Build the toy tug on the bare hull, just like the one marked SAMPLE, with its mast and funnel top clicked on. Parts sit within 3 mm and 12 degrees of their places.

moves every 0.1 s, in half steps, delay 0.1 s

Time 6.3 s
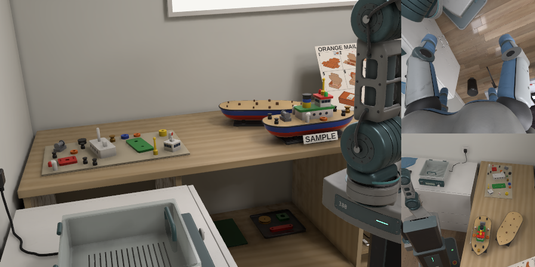C519 R623549428500600500559500419161t500407658i593500658m500593658r407500658e588519480

B485500484
B474501470
R501498502 B463501457
B454502448
R501500502 B446503440
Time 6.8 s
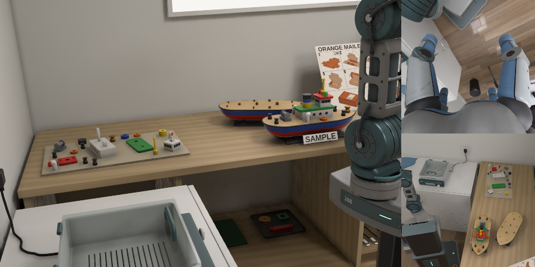C519 R625549435500600500551500414161t500407658i593500658m500593658r407500658e596519493

B441504434
B437504432
B436505432
B438504434
B442504439
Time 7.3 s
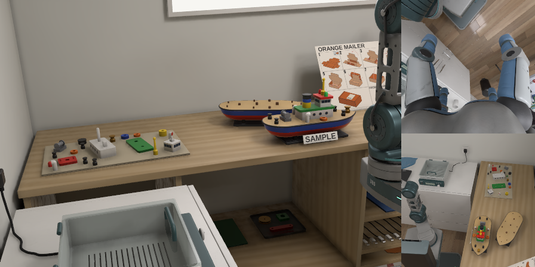C519 R631549452500600500530500405161t500407658i593500658m500593658r407500658e613519512

B447503446
B455503454
B465502465
B476502476
R498500499 B488501489
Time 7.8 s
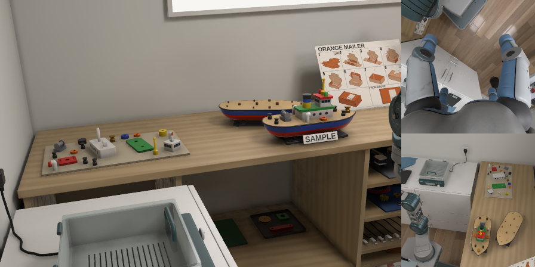C519 R640549465500600500510500400161t500407658i593500658m500593658r407500658e636519529

hold
hold
R500500500
hold
hold
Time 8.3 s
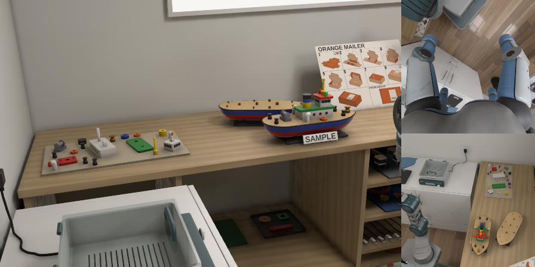C519 R641549466500600500509500400161t500407658i593500658m500593658r407500658e637519528

hold
hold
B500500500
B502500501
B509500502
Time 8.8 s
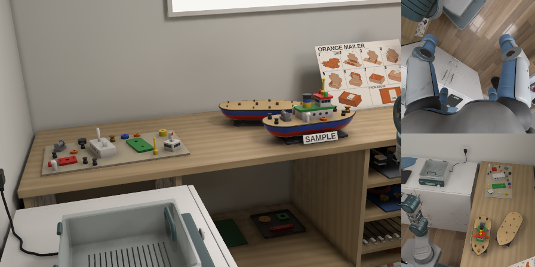C519 R641549466500600500509500400161t500407658i593500658m500593658r407500658e637519528

B517500503
B525500502
B534500503
B541500504
B548500506
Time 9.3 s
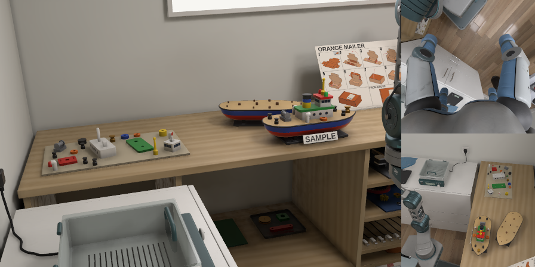C519 R632549464500600500511500401161t500407658i593500658m500593658r407500658e626519526

B554500508
B559500510
B563500511
B566500513
B568501514
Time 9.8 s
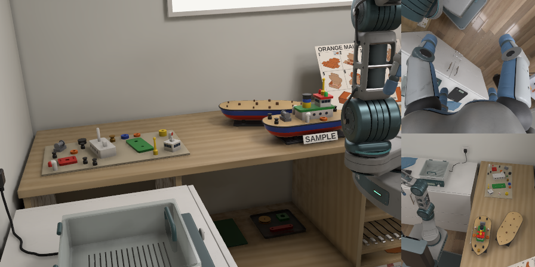C519 R600549458500600500514500401161t500407658i593500658m500593658r407500658e590519520

B569501514
B568501512
B567500511
B565500511
B562501512
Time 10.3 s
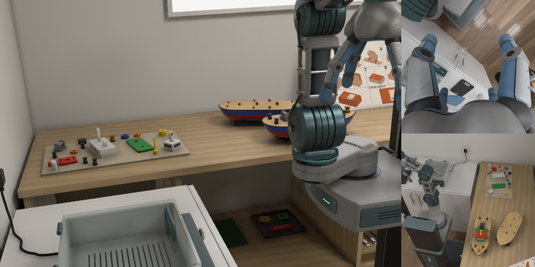C519 R567549450500600500519500402161t500407658i593500658m500593658r407500658e554519511

B557501512
B552500509
B545500507
B538500508
B531500506
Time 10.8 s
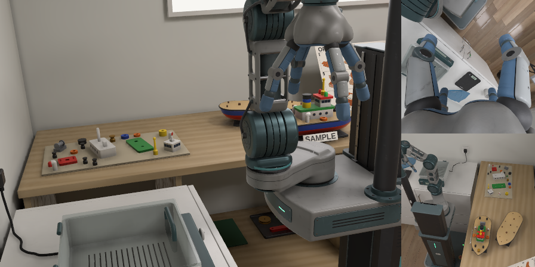C519 R542549442500600500523500403161t500407658i593500658m500593658r407500658e528519503

B523500504
B515500503
hold
hold
hold
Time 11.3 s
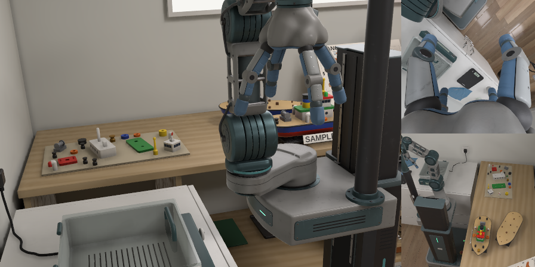C519 R534549440500600500524500403161t500407658i593500658m500593658r407500658e521519501

hold
hold
hold
E499500
E489499
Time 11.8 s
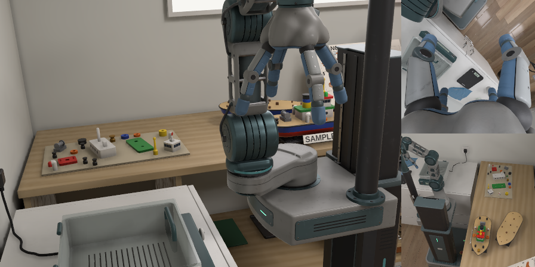C519 R535549440500600500524500403161t500407658i593500658m500593658r407500658e522519501

E469496
E441492
E412488
E386485
E364482
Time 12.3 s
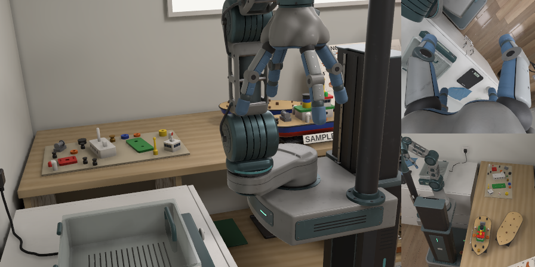C519 R535549440500600500524500403161t500407658i593500658m500593658r407500658e522519501

E348480
E338479
E336479
E340479
E350480
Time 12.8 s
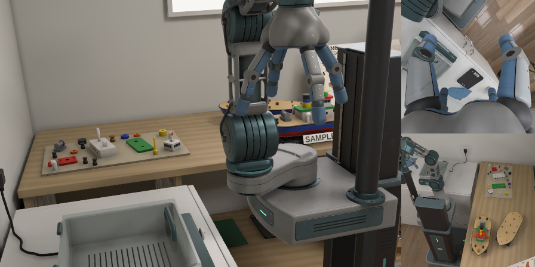C519 R535549440500600500524500403161t500407658i593500658m500593658r407500658e522519501

E367483
E391486
E419489
E449493
hold
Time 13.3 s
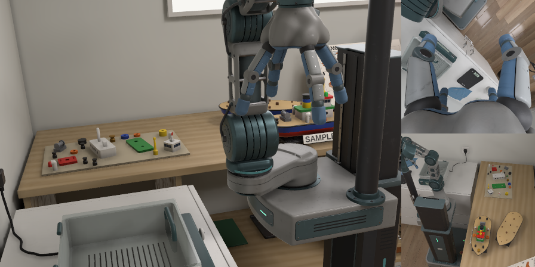C519 R535549440500600500524500403161t500407658i593500658m500593658r407500658e522519501

hold
hold
hold
hold
hold
R487496516497506501500t500502500i498500500m500498500r502500500
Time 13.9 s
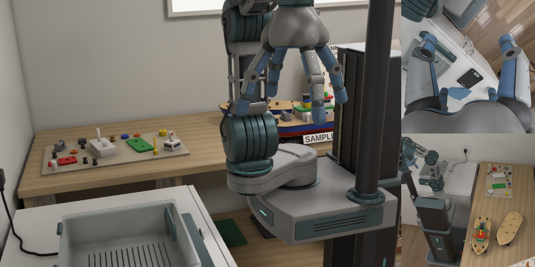C519 R535549440500600500524500403161t500407658i593500658m500593658r407500658e522519501

R472494535495512502500t500512500i488500500m500488500r512500500
R455498553492518502500
R446504561495522502500t500511499i489500499m500489499r511500499
R444510565497524501500t500511499i490500499m500490499r510500499
R444514565500524500500t500512500i489500500m500489500r511500500
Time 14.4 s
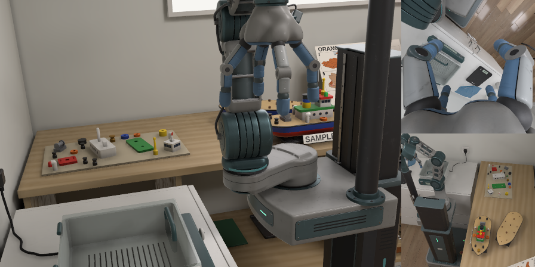C519 R523550453498600495507495400138t500422657i579500657m500579657r421500657e518521518

R442516564503524499500t500513500i488500500m500488500r512500500
R442518564505526498500t500513500i488500500m500488500r512500500
R442520564506528497500t500512500i488500500m500488500r512500500
R444522565506528497500t500512500i488500500m500488500r512500500
R445524563505528498500t500512500i488500500m500488500r512500500
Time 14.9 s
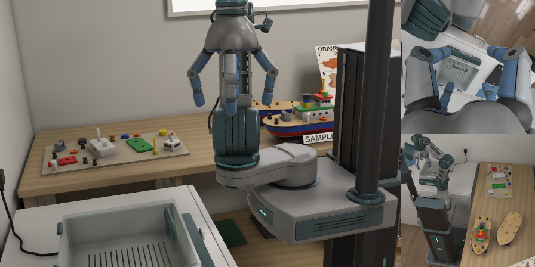C519 R508555470500600499483499402101t500442657i562500658m500562658r438500658e518523534

R445524563503530499500t500512500i488500500m500488500r512500500
R445524563502530501500t500512500i488500500m500488500r512500500
R444526565501530503500t500512500i488500500m500488500r512500500
R443526562501528503500t500512500i488500500m500488500r512500500
R444526560502528501500t500512500i488500500m500488500r512500500
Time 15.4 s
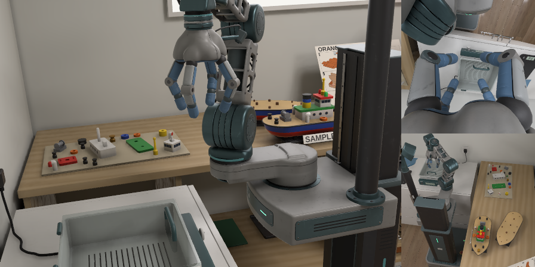C519 R493562487500600500457500410065t500461657i544500658m500544658r456500658e525525545

R445528563502528501500t500512500i488500500m500488500r512500500
R445528563501528503500t500512500i488500500m500488500r512500500
R445528563501526503500t500511500i487500500m500487500r513500500
R444530560500524500500t500505500i487500500m500487500r513500500
R444530560500522500500t500503499i496500499m500496499r504500499
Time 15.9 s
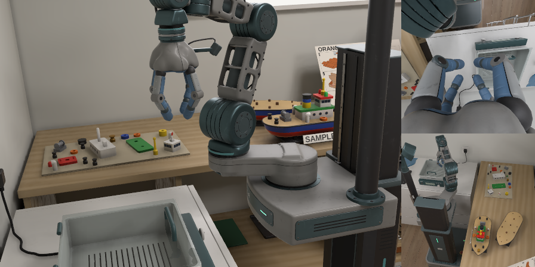C519 R478570504501600500436500424030t500478658i526500658m500526658r474500658e531524548

R443530562501522503500t500511495i485500493m500485493r515500493
R444530560501522503500t500504498i494500497m500493497r507500497
R444530560501522503500t500509496i484500493m500484493r516500493
R444532560501520503500t500512493i479500488m500479488r521500488
R444532560499520502500t500513493i479500488m500480488r520500488
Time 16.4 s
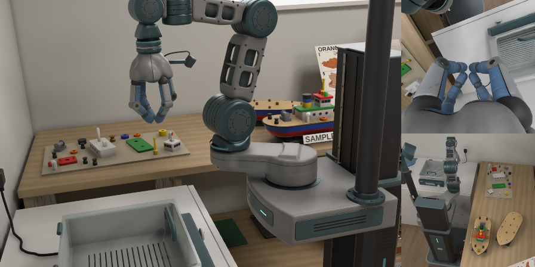C519 R463578521500600500422500438004t500488653i511500651m500511651r490500651e530522546

R443532562500520500500t500491505i510500506m500510506r489500506
R444532560500518500500
R444532560501516503500i511500506m500511506
R444532560501516503500m500505503
R445532559501514503500m500502501r498500501
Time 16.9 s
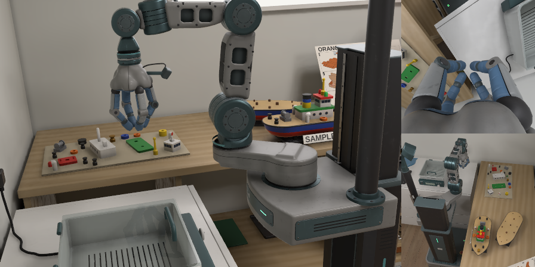C519 R450586536501600500413500451021t500480657i520500657m500520657r480500657e522520545

R443534558501514503500
R445534559502512501500
R444534560502512501500
R442534559501510503500
R443534558501510503500
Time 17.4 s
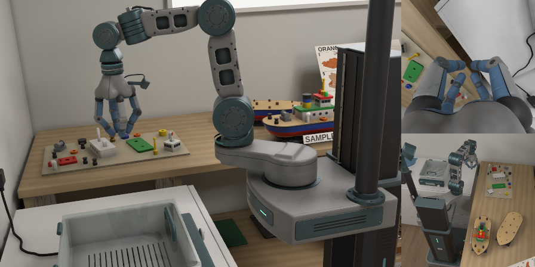C519 R433596554501600499407500462023t500479657i521500658m500521658r479500657e504520548

R445536559502510501500
R443536558502510501500
R443536558501508503500
R445538559501508503500
R445538559501508503500
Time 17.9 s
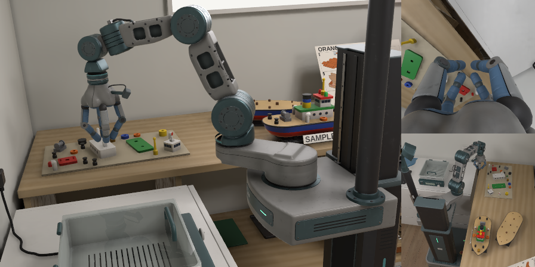C519 R419606570501600499404501471023t500479657i521500658m500521658r479500657e488527555

R444538556502506501500
R444538556502506501500
R446540552501506503500
R455534544501504503500
R466526532501504503500
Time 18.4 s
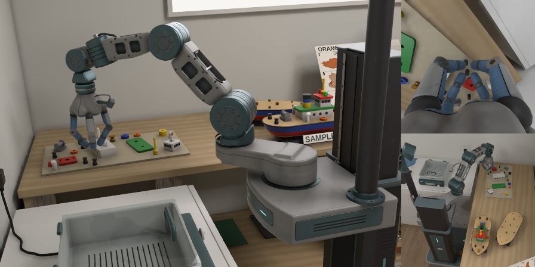C519 R407615584501600499403501476023t500479657i521500658m500521658r479500657e475536562

R481514514
R492504502502500501500
hold
hold
hold
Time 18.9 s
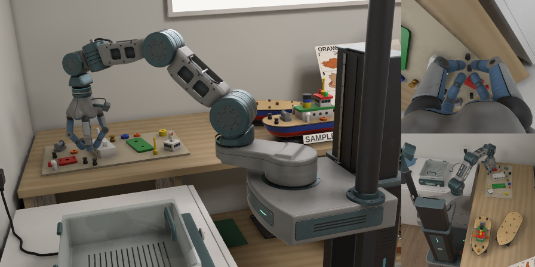C519 R403618588500600500403500478023t500479657i521500658m500521658r479500657e471541564

hold
R505514496500494500500
R511530492500490500500
R516542493500488500500
R515548494500490500500
R508544498500494500500
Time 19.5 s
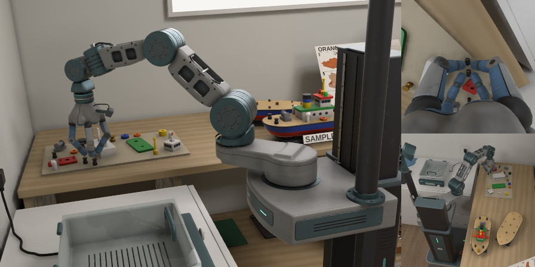C519 R406625586500600500404500471023t500479657i521500658m500521658r479500657e472540564

R503532499
R500516500
hold
hold
hold
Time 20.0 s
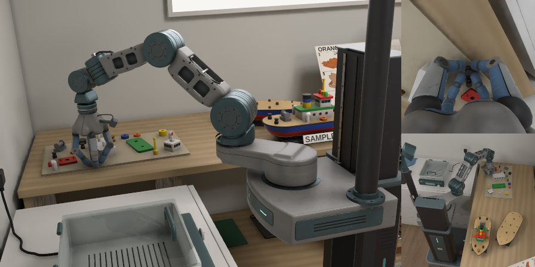C519 R407631586500600500405500469023t500479657i521500658m500521658r479500657e471541564

hold
Rt500505500i495500500m500494500r505500500
hold
Rt500505500i495500500r505500500
Rt500505500i495500500m500494500r505500500
Rt500505500i495500500m500494500r505500500
Rt500501500i497500500m500499500r505500500
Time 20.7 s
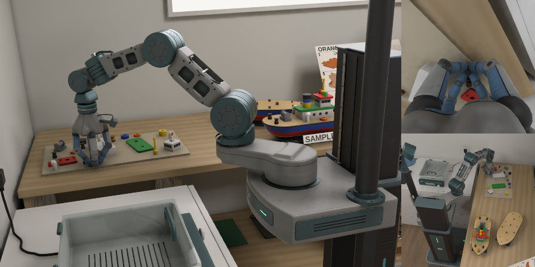C519 R407630586500600500405500469010t500485658i515500658m500515659r485500658e471541564

Rt500503499i497500499m500496498r502500499
Rt500506497i492500496m500491495r506500496
Rt500509495i488500493m500486493r511500494
Rt500509495i486500492m500485492r512500493
Ri487500493
Rm500486493
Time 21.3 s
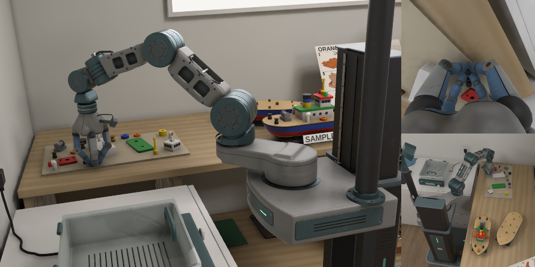C519 R407630586500600500405500469008t500487657i514500658m500514658r487500657e471541564

hold
hold
R505484503
R515466510500502500500
R536452529500508500500
R557448550500512500500
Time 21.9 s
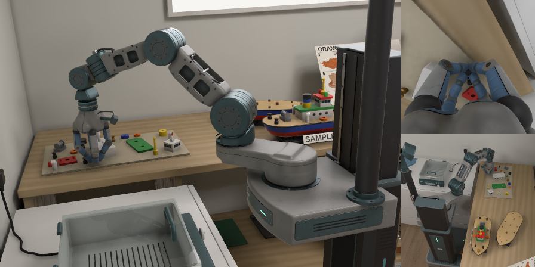C519 R409626588500600500405500470008t500487657i514500658m500513658r487500657e475538565

R575450567500518500500
R589454574500520500500
R596462578498522499500e573470533
R597468581498524499500e570476534
R598472584498524499500e565480531
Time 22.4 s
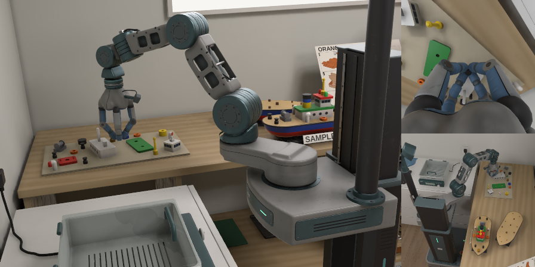C519 R428615604499600500401499485008t500487657i514500658m500513658r487500657e490530571

R597476581501524498500e560484528
R599480582501526498500e556488526
R600482583499526497500
R600484583498526499500
R599488582500528500500
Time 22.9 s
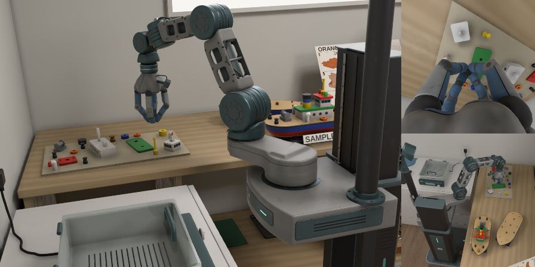C519 R455608627500600500400500509008t500487657i514500658m500513658r487500657e506526579

R600490583501528498500
R599492585501526498500
R598494584500526500500
R599496585500526500500
R600498583501526498500
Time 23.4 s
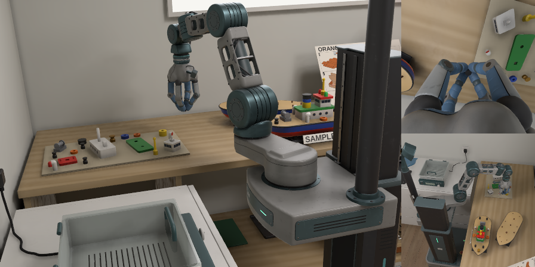C519 R482606649500600500406500534008t500487657i514500658m500513658r487500657e517526588

R600502583501524498500
R599506582500524500500
R597510581500524500500
R586512573503520499500
R572516560503516499500
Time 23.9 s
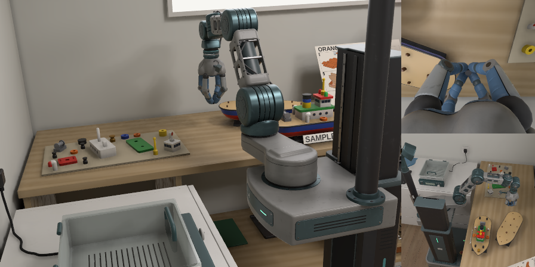C519 R508607671500600499416500554008t500487657i514500658m500513658r487500657e527532603

R548518541502510501500
R529520525502506501500
R512512511
hold
hold
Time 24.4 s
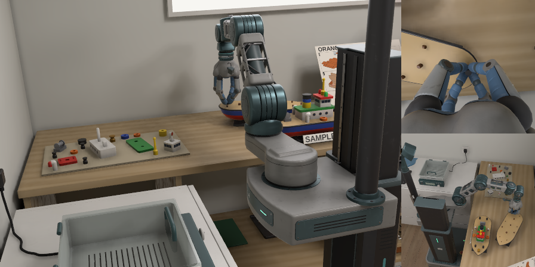C519 R520611681499600500421500561008t500487657i514500658m500513658r487500657e533537611

hold
hold
R498502499
hold
R500506500
R500508500
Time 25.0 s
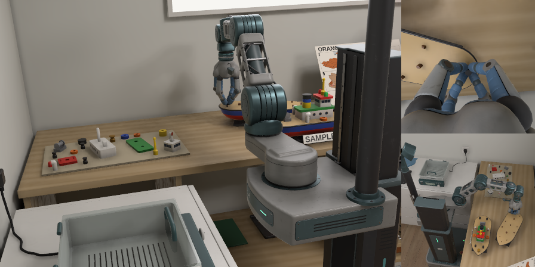C519 R520611681500600500421500561008t500487657i514500658m500513658r487500657e533537611

R500508500
R500508500
R500510500
R500510500
hold
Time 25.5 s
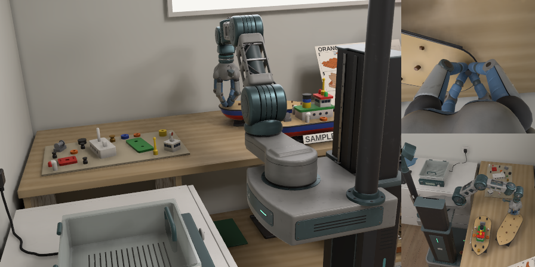C519 R520614681500600500421500561008t500487657i514500658m500513658r487500657e532537611

hold
R499504502498500499500t500504498i494500497m500493496r505500497
Rt500501500i499500500m500501500r500500501
Rt500498500i502500500m500502500r498500500
Rt500496500i504500500m500504500r496500500
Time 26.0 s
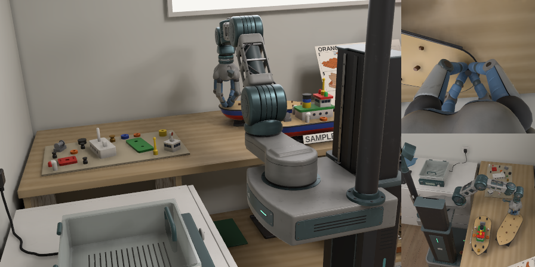C519 R520614681500600500421500561009t500486658i514500658m500514658r486500657e532538611

Rt500493499i507500499m500508499r493500499
R500502500t500493500i507500500r493500500
Rt500494500i506500500m500507500r496500500
Rt500498500i504500500
Ri503500500m500500501
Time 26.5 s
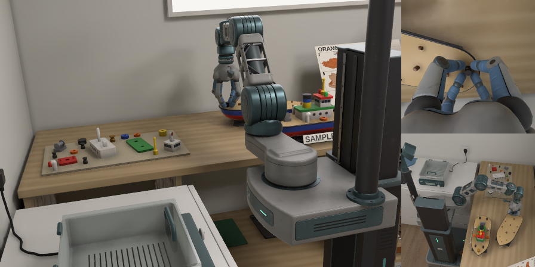C519 R520614682500600500421500561025t500478657i521500657m500522657r479500657e532538611

Rt500502499i497500499m500497499r503500499
Rt500505498i491500497m500492497r507500497
Rt500508497i486500495m500488495r512500495
Ri489500495m500490495
R500490500t500503499i494500498m500495498r505500498
R500470500t500497501i501500500m500503501r498500500
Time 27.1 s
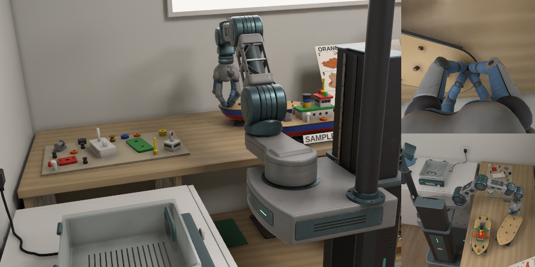C519 R520614681500600500421500561011t500484655i515500655m500514654r486500654e532538611

R483458493500498500500t500493502i508500502m500509503r492500502
R452454480502490501500t500492503i510500503m500510504r490500503
R419462469502482501500t500494502m500509503r491500503
R395474463504478502500r495500502
R386488458503476504500m500502500
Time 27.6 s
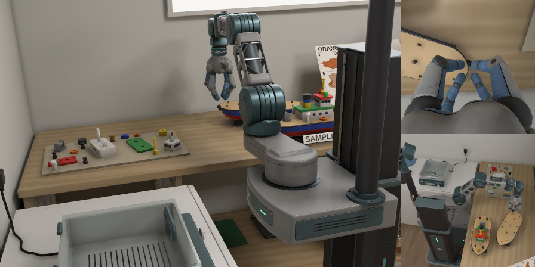C519 R511605678499600501417499556027t500476657i523500657m500522657r477500657e528535607

R381494455503474504500e458494477
R381498455503474504500
R383502456503474504500
R381506455503474502500
R381508455504474502500
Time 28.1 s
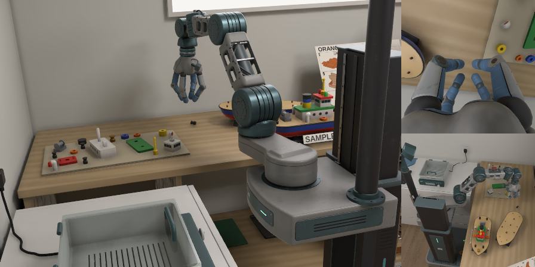C519 R476603665496600503406495532030t500475658i525500658m500524657r476500658e512534600

R381510455505474503500
R382510457504476505500
R381512455503476504500
R383516456504476502500
R383520456505478503500
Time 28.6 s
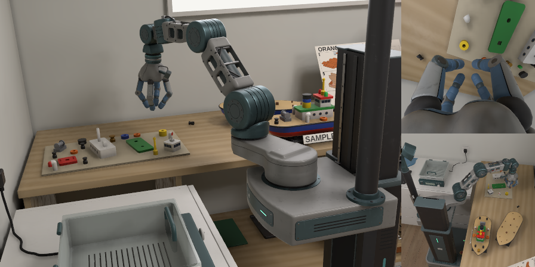C519 R444606653493600505401493510030t500475658i525500658m500524657r476500658e495541596

R383520456505478503500
R392522461505480503500
R405526466505484503500
R426526473504488502500
R451526482502492501500
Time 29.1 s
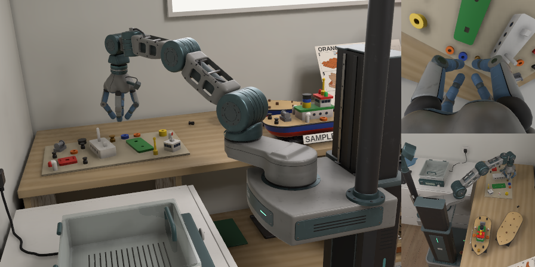C519 R418612643491599507401491493030t500475658i525500658m500524657r476500658e479552593

R473520492502496501500
R489508499
R497500498
R500500500
hold
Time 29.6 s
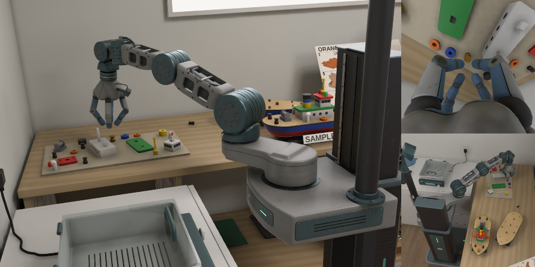C519 R411616641490599508401491489030t500475658i525500658m500524657r476500658e474559591

hold
hold
R502516501498500499500
R502534501497500496500
R502550501497500496500
R502558501497500496500
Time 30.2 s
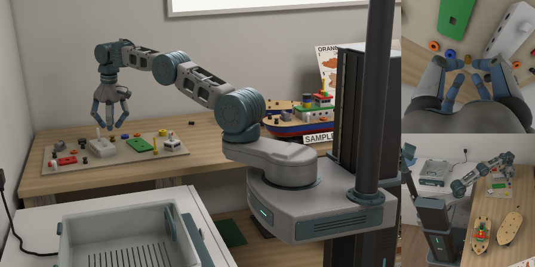C519 R411619641491599507401492489030t500475658i525500658m500524657r476500658e473561592

R504550502
R502536501
R498516499
hold
hold
